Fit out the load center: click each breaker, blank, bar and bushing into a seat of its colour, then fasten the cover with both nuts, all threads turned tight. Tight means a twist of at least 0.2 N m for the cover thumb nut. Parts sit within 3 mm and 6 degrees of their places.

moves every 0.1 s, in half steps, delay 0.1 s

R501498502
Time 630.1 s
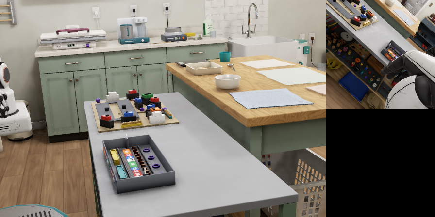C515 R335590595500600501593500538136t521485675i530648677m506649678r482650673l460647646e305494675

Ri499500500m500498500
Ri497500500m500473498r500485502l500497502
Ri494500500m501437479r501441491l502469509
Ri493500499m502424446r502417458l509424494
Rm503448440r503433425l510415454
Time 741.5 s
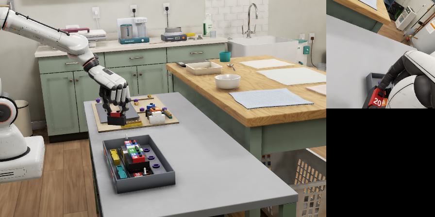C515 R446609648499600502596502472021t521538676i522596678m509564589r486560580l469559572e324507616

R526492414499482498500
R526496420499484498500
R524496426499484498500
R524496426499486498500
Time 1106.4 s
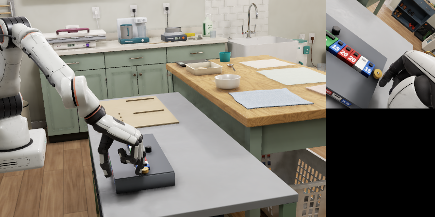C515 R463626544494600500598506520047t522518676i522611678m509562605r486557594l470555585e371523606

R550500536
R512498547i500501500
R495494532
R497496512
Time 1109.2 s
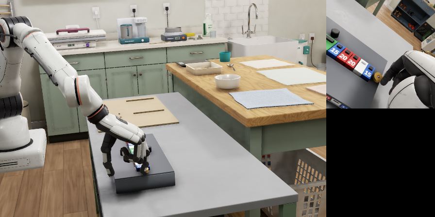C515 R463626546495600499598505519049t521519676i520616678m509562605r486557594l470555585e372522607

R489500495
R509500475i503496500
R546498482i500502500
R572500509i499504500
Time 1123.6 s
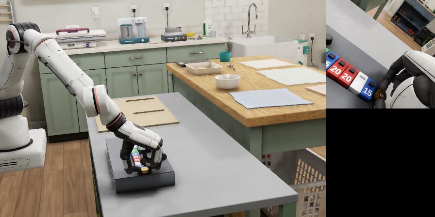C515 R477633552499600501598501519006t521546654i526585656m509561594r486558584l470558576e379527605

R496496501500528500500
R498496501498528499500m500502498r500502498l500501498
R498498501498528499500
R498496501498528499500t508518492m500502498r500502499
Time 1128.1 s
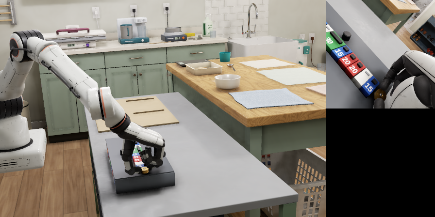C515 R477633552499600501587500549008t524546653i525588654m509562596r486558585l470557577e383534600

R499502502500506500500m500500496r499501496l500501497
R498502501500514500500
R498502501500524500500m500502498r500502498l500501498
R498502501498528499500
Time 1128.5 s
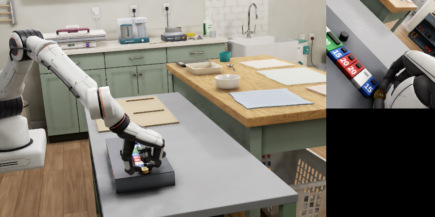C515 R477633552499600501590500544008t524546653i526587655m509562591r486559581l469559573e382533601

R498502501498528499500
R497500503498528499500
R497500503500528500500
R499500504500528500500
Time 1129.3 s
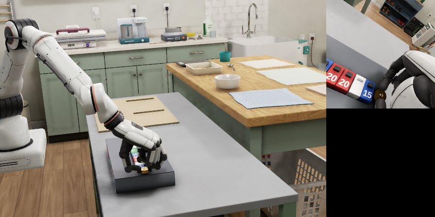C515 R477633552499600501600501504008t521546653i526587655m509564590r486560580l469559572e377524609

R496502499498526499500t507515493m500500499r499501499
R498502499498518499500
hold
R498500501t508516494i501486493r500501500
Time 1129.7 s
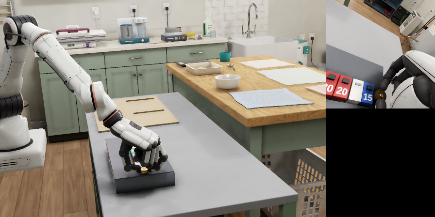C515 R477633552500600501599500488008t521546653i527587655m509564589r485561579l469559572e375521612

hold
R498502501499502502500
R498502501499510502500
R498500501500516500500
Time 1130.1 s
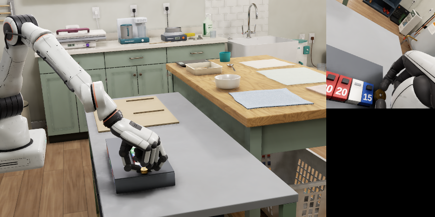C515 R476633552499600500599501487008t521546653i525587655m509564589r486561579l469559572e375521612

R498502501500518500500
R498502501500514500500
R497502503500510500500
Rt508516493i502487494
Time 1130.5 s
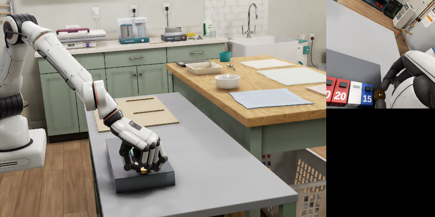C515 R476633552499600501597501477008t521546653i525587655m509564589r486561579l469559572e375520614

hold
hold
R499502502501488498500
R500502500501476498500t506512495i502490496
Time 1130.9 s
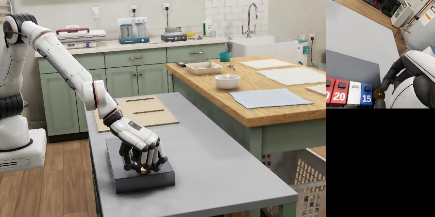C515 R476633551499600501597501476008t522546653i525587655m509564589r486561579l469559572e375520614

R499500502500478500500t501504499i500496499
R499500502500484500500t498500500i500501500
R499500502500484500500t498498500i500501500
R499500502500480500500i500502500
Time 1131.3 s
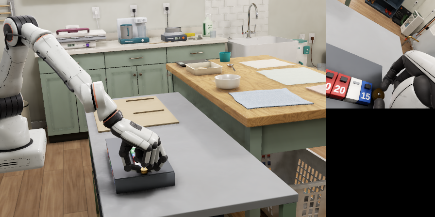C515 R476633551499600501600501491009t524546654i525587655m509564589r486561579l469559572e376522611

R500498506500466500500t499497500i500502500
R500498508500456500500t499494500i499506500m500499503r500499502l500499502
R499496504501470498500t500492501i499507501m500499508r500500505
R498496501502490499500t501495501m500497510r500499506l501497507
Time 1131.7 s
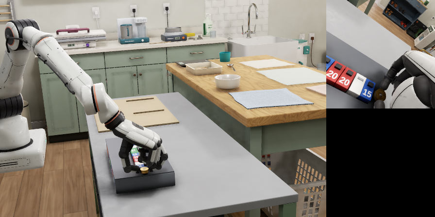C515 R477633552499600500599501515014t522542653i525591655m509563589r486561580l469559573e378526607

R498496501m500499510r500499504l501499504
Rm500500508r500496506l501498507
Rt501500500r500497505l501499506
Rm500500503r500499506l501499505
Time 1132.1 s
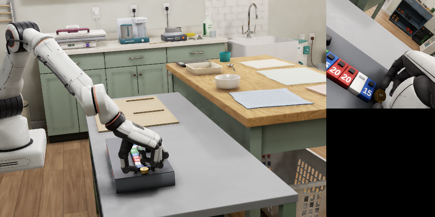C515 R477633552499600501598500519021t523537654i524596656m509561602r486559587l469557579e378527606

R499498502500490500500t501502500i500499500r500500504
R499500502500474500500t501506499i501495499m500500498r500500501l501500499
R499500502500462500500t500501500i500499500m500501500r500500501l501500501
R499498502500460500500t500506498i500495498m500500499r500500499l500500499
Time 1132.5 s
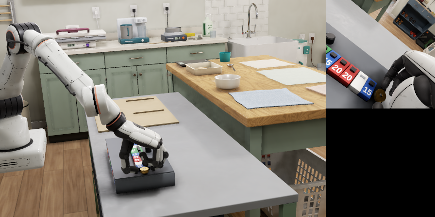C515 R477633552499600501597501525019t524538654i524596656m509561605r486557593l470555584e379529604

R499498502500470500500t500499501i500499501m500500502r500500501l500500501
R499498502502484501500t500502501i500496501
R499498502502494501500t500502501i500497501
Rt500504500i500495500
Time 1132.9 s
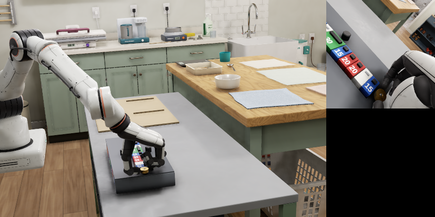C515 R477633552499600500587500549014t524541654i524592656m509561605r486557593l470555584e383534600

R498498501500502500500t500504500i501495500
Rt500500499i500499500
R498498501500504500500t501507497i501493496m500500497r500500498l501500498
R498500501500504500500t502514494i503486493m500499495r500500496l501501496
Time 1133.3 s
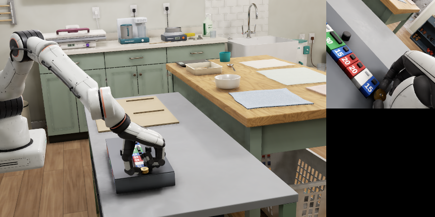C515 R477633552499600501587500549010t524543655i525588657m509562605r486557594l470555585e383534600

R498500501500510500500t502518492i503482491r500500496
R498498501500518500500t502517493m500500495r500500496l501501496
R498498501500524500500t502518493i503482492m500500495r500500496l501501497
R498498501498528499500t503518493m500500496r500501496l501501497
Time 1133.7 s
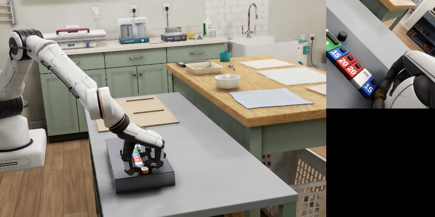C515 R477633552499600501591501541007t524545654i525587656m509561600r486557589l470556580e382532601

R498498501498528499500m500500496r500501496l500501497
R497498503498526499500m500500496r500501496l500501497
R497498503498526499500m500500496r500501496l500501497
R497498503498528499500i503484492m500501497r499501497l500501497
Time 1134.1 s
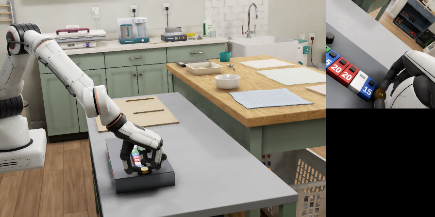C515 R477633552499600501598501522007t523546654i525586656m509561594r486558584l470558576e379528605

R495498503498528499500
R495498503498528499500m500502498r499502498l500501498
R498498501498528499500
R498498501498528499500
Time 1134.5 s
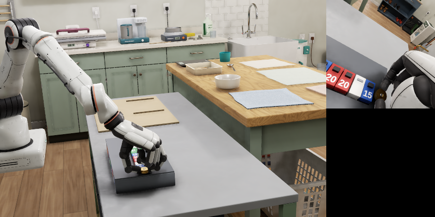C515 R477633552499600501600501501007t522546654i525586655m509562590r486559581l469559573e377524609

R498498501498522499500
hold
Rt508518492m500501499r500501499
hold
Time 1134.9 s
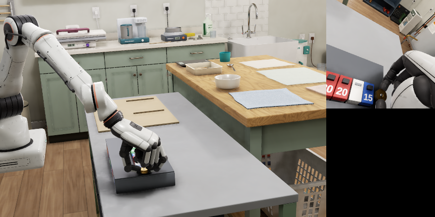C515 R477633552499600501599501487007t520546654i525585655m509563590r485560580l469560572e375522612

hold
R498496499500494500500t504509497i501492497
R498496499500488500500t499500500i500499500m500499501r500499500
R498496499500482500500t500499500i500501500
R498496499500474500500t500499500i500501500
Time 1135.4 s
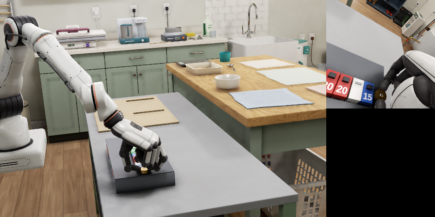C515 R477633552499600500600501492009t520545654i525586656m509564589r486560579l469560572e376522611

R498496499500466500500t500498499i500501499
R499496502502464501500t500497499i500502499r500501500
R499496502502476499500t501492500i499509499m500499506r500498503l501498505
Rt502494501i499509501m500498510r500498509l500498504
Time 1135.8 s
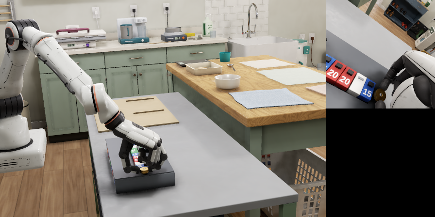C515 R477633552499600500599501515012t520543654i525589656m509563590r486560579l469560572e378526607

Rt502496501i499506501m500498510r500498506l501497508
Rt502499501m499500508r500499504l500499505
R498498501500496500500t502502500i500498500m499501506r500500507l501498507
R499500502500482500500r500500503l500500502
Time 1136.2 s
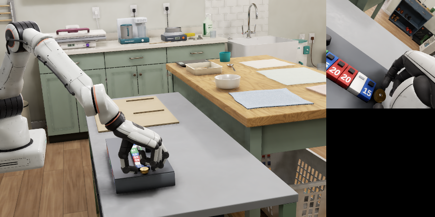C515 R477633552500600501598500519021t523536655i524597656m509561601r486557587l469556580e378527606

R499500502500466500500t501503500i500498500r500500505l501499503
R499500502500460500500t500502499r500500502
R499498502502464501500t501506498i501494498m500500497r500501499l501500499
R499498502502476501500t500502500i500495500m500500501r500500501l500500501
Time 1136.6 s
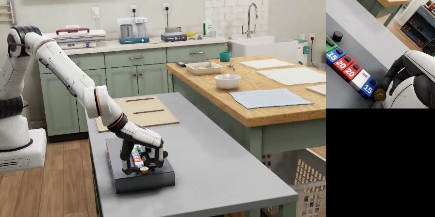C515 R477633552500600500592500540018t524539654i524595656m508562605r486557593l470555584e381531602

R499498502t500502501i500496501l500500501
Ri500496501
Rt500502501i501495500
R498498501500502500500t500498500i501494500
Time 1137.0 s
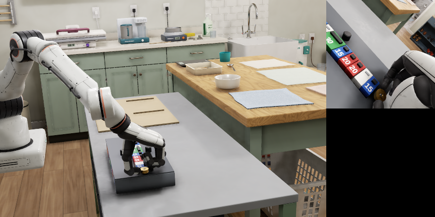C515 R477633552499600501587500549012t524543655i524591657m509561605r486557594l470555585e383534600

Rt500500499i500498499
R498500501500504500500t501508497i501492496m500500498r500500497l501501498
R498500501500506500500t502515494i503486492m500500495r500500496l501501496
R498498501500514500500t502518493i503482491r500500496
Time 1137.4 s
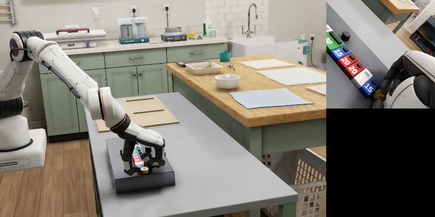C515 R477633552499600501588500548010t524543654i525588656m509562605r486557593l470556584e383534600

R498498501500522500500m500500495r500500496l501501496
R498496501498526499500t502518493m500500496r500500496l501501496
R498496501498528499500t503518493i503483492m500500496r500500496
R497498503498528499500m500500496r500501496l500500497
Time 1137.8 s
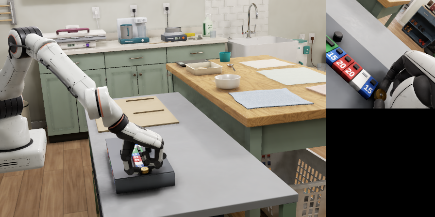C515 R477633552499600501594501534008t523545654i525586656m509562598r486557587l470557579e381530603

R497498503498528499500m500500496r499501496l500500497
R497498503498526499500m500500496r499501496l500501497
R498498501498526499500m500501496l500501497
R496496501498528499500r500502498l500501498
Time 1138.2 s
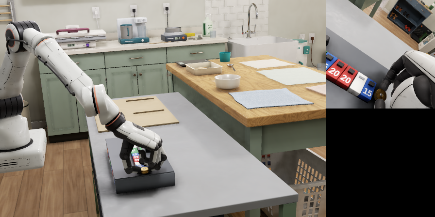C515 R477633552499600501599501517007t522546654i525585655m509562594r486558583l470557575e378526607

R496496501498528499500m500502498r500502498l500501498
R496498501498528499500
R496496501498526499500t506517493m500501499r499502499
R498496501498516499500
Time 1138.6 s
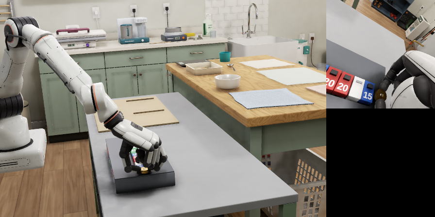C515 R477633552499600501600501494007t521546654i525585655m509564590r486559580l469559572e376523611

hold
hold
R496498501500510500500
R496496501500516500500
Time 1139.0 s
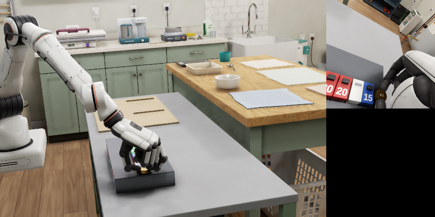C515 R477633552499600501599501487008t521546654i525585655m509564589r485561580l469559572e375522612

R496498501500516500500t508517492i503484493
R496498501498514499500
R496496501498510499500
hold
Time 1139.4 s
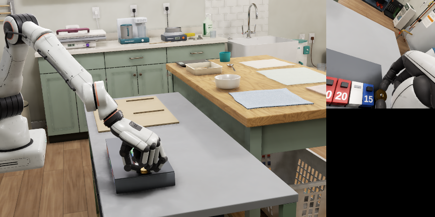C515 R476633552499600501597501478008t520546654i526585656m509564589r485561580l469559572e375520614

R496498499
hold
R496498499500500500500
R496498499500488500500t509518492
R498498499500478500500t507514495i501488495
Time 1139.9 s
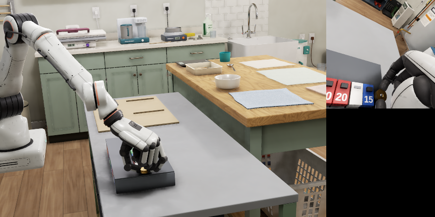C515 R476633552499600500597501477008t520546654i526586656m509564589r485561580l469559572e375520614

R498498499500480500500t502505498i501496498
R498498501500484500500t498500500i501500500
R498496499502484499500t498499500i500501500
R498496499502482499500t499498500i500501500
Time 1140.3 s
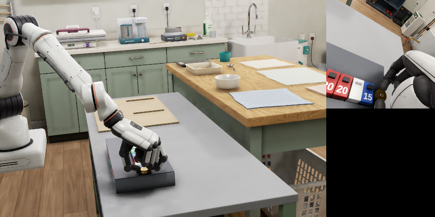C515 R476633552499600500600501492009t521545654i526587656m509564589r485561580l469559572e376522611

R498496499500468500500t500497500i500502500
R499496502500458500500t500494500i499506500m500499502r500499502l500499502
R499498502502470501500t501493500i498509499m500499508r500498506
Rt502495501i498507500m500497511r500498505l501497507
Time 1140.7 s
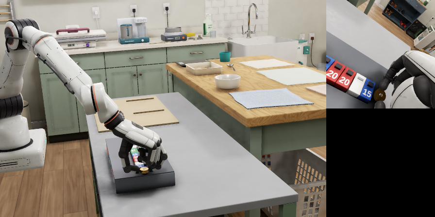C515 R477633552499600500599501515014t520541654i526590656m509564590r485560580l469559573e378525607

Rt502498500i499503500m500498510r500498509l501499505
Rt502499500m500500507l502497505
R499498502500498500500t502502500i500498500m500501505r500499507l501499506
R499500502500482500500r500500503l500500502
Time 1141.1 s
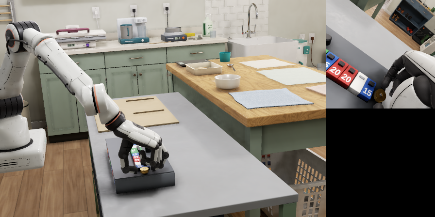C515 R477633552499600501598501520021t523536654i524597656m509561602r486557590l469556579e378527606

R499500502500466500500t501503500i500498500r500500502l500501503
R499500502502460501500i500498499
R499498502502464501500t500506498i501494498m500500497r500500497l501500499
R499498502500476500500t500503500i500496500m500500501r500500501l501500501
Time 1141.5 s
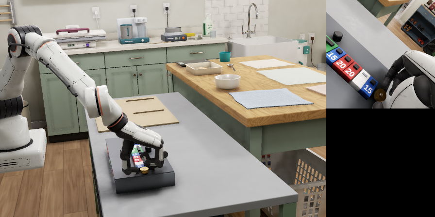C515 R477633552499600500592501539018t524539654i524595656m509562605r486557594l469556584e381531602

Rt500502501i500497501m500500501r500500501
R499498502502498501500t500501501i500497501
Rt500502500i500496500
R498498501500502500500t500498500i501495500
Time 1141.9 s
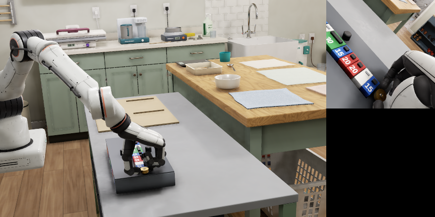C515 R477633552499600500587501549012t524543655i525591656m509561605r486557594l470556584e383534600

R498498501500504500500t500499500i500499500
R499498502500504500500t501507498i501493497m500500498r500500498l500500498
R498500501500506500500t502515494i503487493m500500495r500500496l500500496
R498498501501514498500t502519492i503483491r500500496l501500496
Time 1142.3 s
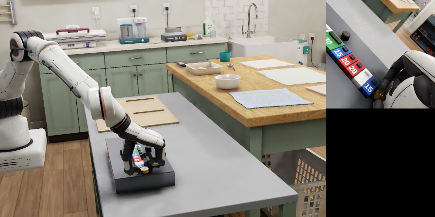C515 R477633552499600501588501548010t524543654i525588656m509562604r486557593l470556584e383534600

R498498501501522498500m500500495r500500496l501501496
R498496501498526499500i503483492m500500496r500500496l501501496
R498496501498528499500t503517493m500500496r500501496
R497496503498528499500t503517493m500500496r500501496l500501497
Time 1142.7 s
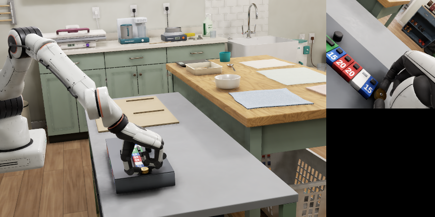C515 R477633552499600501594501534007t523546653i525586655m509562598r486557588l470557579e381530603

R497496503498528499500m500500496r500501496l500501497
R497496503498528499500m500500496r500501496l500501497
R497496503498526499500t505517493m500501496r500501497l500501497
R498496501498526499500r499501497
